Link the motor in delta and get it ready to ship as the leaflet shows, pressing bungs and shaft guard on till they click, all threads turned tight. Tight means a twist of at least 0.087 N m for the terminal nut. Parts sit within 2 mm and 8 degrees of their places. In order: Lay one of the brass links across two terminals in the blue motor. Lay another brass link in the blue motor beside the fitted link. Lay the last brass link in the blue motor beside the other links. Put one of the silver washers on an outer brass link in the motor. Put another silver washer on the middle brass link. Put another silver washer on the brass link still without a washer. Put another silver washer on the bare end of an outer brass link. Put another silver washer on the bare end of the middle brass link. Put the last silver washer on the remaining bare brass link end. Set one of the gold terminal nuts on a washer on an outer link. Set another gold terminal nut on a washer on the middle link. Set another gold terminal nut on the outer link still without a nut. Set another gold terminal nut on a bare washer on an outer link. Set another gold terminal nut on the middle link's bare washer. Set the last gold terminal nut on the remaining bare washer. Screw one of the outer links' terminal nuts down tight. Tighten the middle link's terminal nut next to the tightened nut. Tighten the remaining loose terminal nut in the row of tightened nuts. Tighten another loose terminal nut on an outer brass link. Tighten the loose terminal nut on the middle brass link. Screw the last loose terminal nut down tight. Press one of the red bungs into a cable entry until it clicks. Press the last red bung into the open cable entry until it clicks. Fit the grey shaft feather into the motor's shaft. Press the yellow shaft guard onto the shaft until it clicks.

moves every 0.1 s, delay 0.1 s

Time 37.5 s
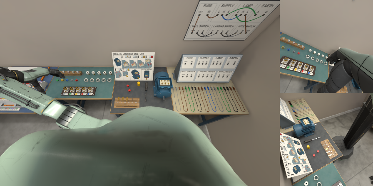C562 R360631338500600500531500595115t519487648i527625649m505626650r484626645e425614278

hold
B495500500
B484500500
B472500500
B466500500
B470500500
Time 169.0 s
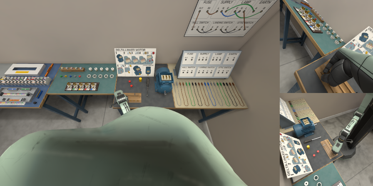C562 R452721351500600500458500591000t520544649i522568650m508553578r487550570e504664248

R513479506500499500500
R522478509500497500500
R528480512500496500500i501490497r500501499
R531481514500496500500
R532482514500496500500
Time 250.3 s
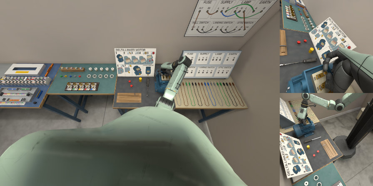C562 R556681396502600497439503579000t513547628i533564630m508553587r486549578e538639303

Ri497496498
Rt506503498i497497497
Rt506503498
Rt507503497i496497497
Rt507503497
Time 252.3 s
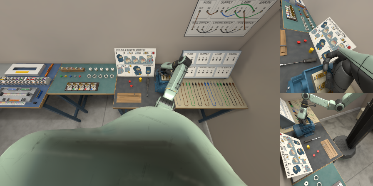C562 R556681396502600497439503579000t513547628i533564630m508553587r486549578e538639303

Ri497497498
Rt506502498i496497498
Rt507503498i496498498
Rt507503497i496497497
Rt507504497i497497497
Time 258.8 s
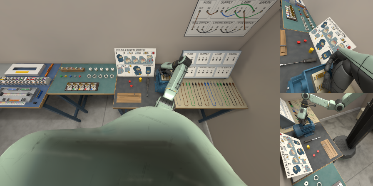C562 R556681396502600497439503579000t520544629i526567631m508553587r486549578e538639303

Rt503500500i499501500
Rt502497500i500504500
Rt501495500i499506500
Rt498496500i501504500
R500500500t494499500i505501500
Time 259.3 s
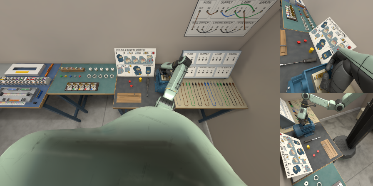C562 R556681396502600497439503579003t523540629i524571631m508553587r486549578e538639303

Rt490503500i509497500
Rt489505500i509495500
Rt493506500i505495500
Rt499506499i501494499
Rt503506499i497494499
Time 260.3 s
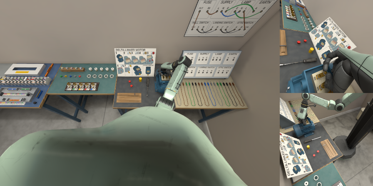C562 R556681396502600497439503579000t514547629i532564631m508553587r486549578e538639303

Rt507503498i496497497
Rt507503497i496497497
Rt507503498
Ri498496498
Rt505504498i499496498
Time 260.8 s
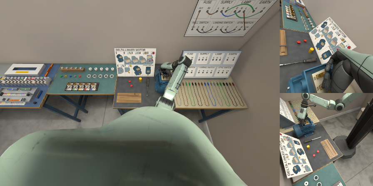C562 R556681396502600497439503579000t521544629i526567631m508553587r486549578e538639303

Rt502498500i499502500
Rt501495500i499505500
hold
Rt495497500i503503500
Rt491501500i508499500
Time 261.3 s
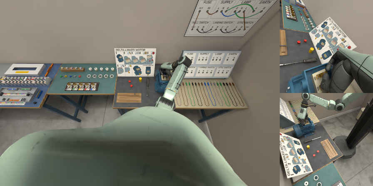C562 R556681396502600497439503579004t523539629i524571631m508553587r486549578e538639303

Rt489505500i510496500
Rt492506500i507495500
Rt497506499i502495499
Rt502506499i498494499
Rt504506498i496493498
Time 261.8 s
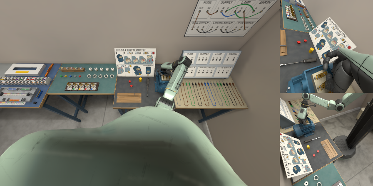C562 R556681396502600497439503579000t512546628i534566631m508553587r486549578e538639303

Rt505504500
Rt505503499i497497498
hold
Rt506502498i496498498
Rt507502498
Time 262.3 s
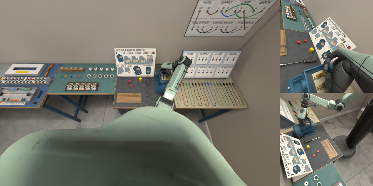C562 R557681396502600497439503579000t514546629i532565631m508553587r486549578e538639303

Rt507503497i496497497
Rt506503497i496497497
Rt506504498
Rt505504498i498496498
Rt503499500i499501500
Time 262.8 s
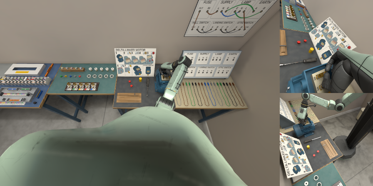C562 R556681396502600497439503579000t521544629i525567631m508553587r486549578e538639303

Rt501496500i499504500
Rt500495500i499505500
Rt498496500i502504500
Rt493500500i506501500
Rt490504500i510497500
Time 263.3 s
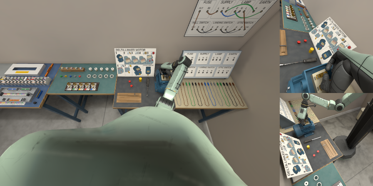C562 R556681396502600497439503579004t522539629i525572631m508553587r486549578e538639303

Rt490506500i509495500
Rt495506500i505494500
Rt500506499i499494499
Rt504506498i496494498
Rt504506498i495494498
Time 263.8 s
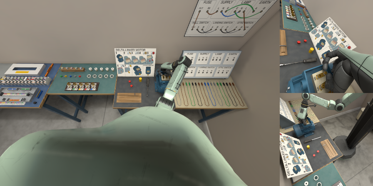C562 R556681396502600497439503579000t513547628i534564630m508553587r486549578e538639303

Rt504503499i497497499
Rt505503499
Rt506502499i497497498
Rt507502498i496498498
R500501500t507503497i496498497
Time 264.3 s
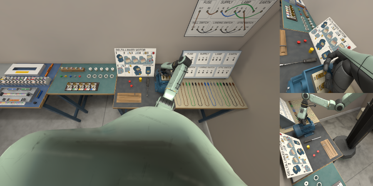C562 R556681396502600497439503579000t515546629i531565631m508553587r486549578e538639303

Rt507503497i496497497
Ri497497498
Rt506504498
hold
Rt502498500i499503500
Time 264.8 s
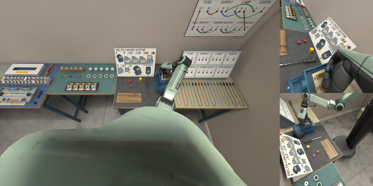C562 R556681396502600497439503579000t522544629i525567631m508553587r486549578e538639303

Rt501495499i499505500
Rt499495499i500505500
Rt495497500i504502500
Rt490502500i508498500
R500500500t489505500i510495500
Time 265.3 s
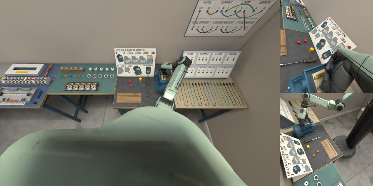C562 R556681396502600497439503579004t520539628i527571631m508553587r486549578e538639303

Rt492506500i506495500
Rt498506500i501495499
Rt502506500i497494499
Rt505506499i496494498
Rt505504499
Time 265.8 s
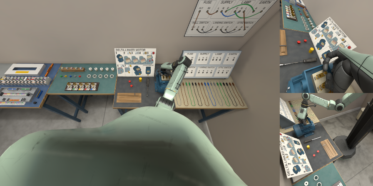C562 R556681396502600497439503579000t513547628i533563630m508553587r486549578e538639303

Rt505503499i497497499
Ri497497498
Rt506502498i496498498
Rt507503497i496498497
Rt507503497i496497497
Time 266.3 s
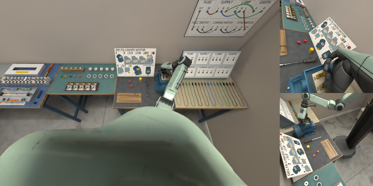C562 R556681396502600497439503579000t516545629i530566631m508553587r486549578e538639303

Rt506503498i496497498
Rt506504498
hold
Rt503499500i499501500
Rt502496499i499505500
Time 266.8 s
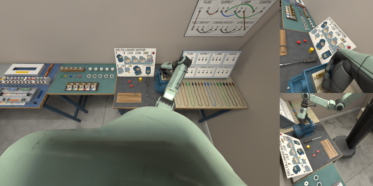C562 R557681396502600497439503579000t522544629i525567631m508553587r486549578e538639303

Rt501495500
Rt497496500i503504500
Rt492500500i507500500
Rt489504500i510496500
Rt490506500i508495500
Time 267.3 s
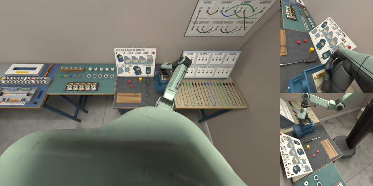C562 R556681396502600497439503579003t518540629i529571631m508553587r486549578e538639303

Rt496506500i504494500
Rt500506499i498494499
Rt504506499i495493498
Rt505504499
hold
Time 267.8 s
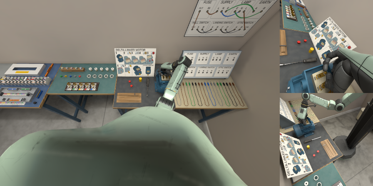C562 R556681396502600497439503579000t513548628i533564631m508553587r486549578e538639303

Rt505503499i497497498
Rt506502498
Rt507502498i496498497
Rt507503497i496497497
Rt507503497i496497497
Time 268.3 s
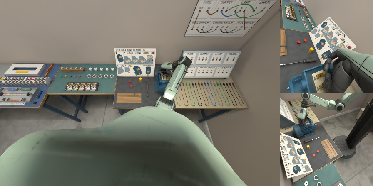C562 R556681396502600497439503579000t517545629i529566631m508553587r486549578e538639303

Rt506504498i497497498
Rt505504498
Rt503500500i499501500
Rt502497500i499503500
Rt501495500i499505500
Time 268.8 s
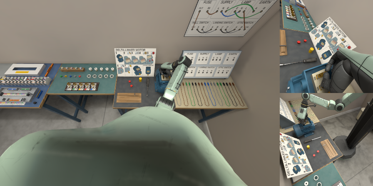C562 R556681396502600497439503579000t523543629i525567631m508553587r486549578e538639303

Rt498496500i501504500
Rt493499500i505502500
Rt490503500i509498500
Rt489505500i509495500
Rt494506500i506494500
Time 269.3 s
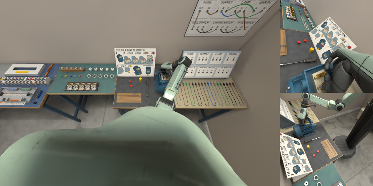C562 R556681396502600497439503579001t515541629i531570631m508553587r486549578e538639303

Rt499506499i501494499
Rt503506499i496494498
Rt505506499i495494498
Rt505503499i497497499
hold
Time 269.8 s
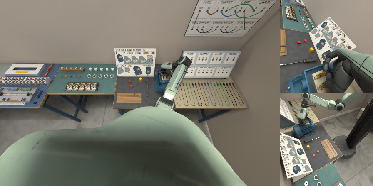C562 R556681396502600497439503579000t513547629i532564631m508553587r486549578e538639303

Rt506502498i497497498
Ri496497498
Rt507503498i496498498
Rt506503497i496497497
Rt506504497i496497497
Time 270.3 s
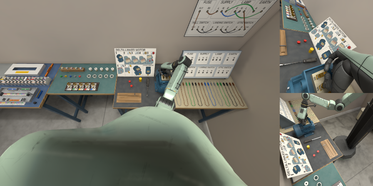C562 R556681396502600497439503579000t518545629i528566631m508553587r486549578e538639303

Rt506504498
Ri499496498
Rt503498499i500502500
Rt501495499i499505500
Ri500505500
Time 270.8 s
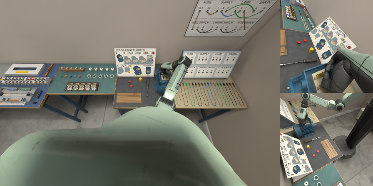C562 R556681396502600497439503579000t523543628i525567630m508553587r486549578e538639303

Rt495497500i503503500
Rt491501500i508499500
Rt489505500i510496500
R500500500t492506500i507495500
Rt497506500i502495500
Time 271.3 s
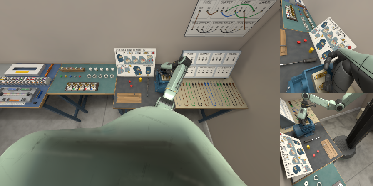C562 R556681396502600497439503579000t514542628i534569631m508553587r486549578e538639303

Rt502506500i498494499
Rt505506499i496493498
Rt505504500
Ri497497499
Rt505503499i496497498
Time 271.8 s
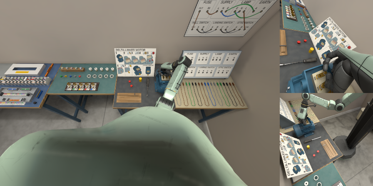C562 R556681396502600497439503579000t513547629i533564631m508553587r486549578e538639303

Rt506502498i496498498
Rt507502498i496497498
Rt507503497i497497497
Rt506503497i496497497
Rt506504498
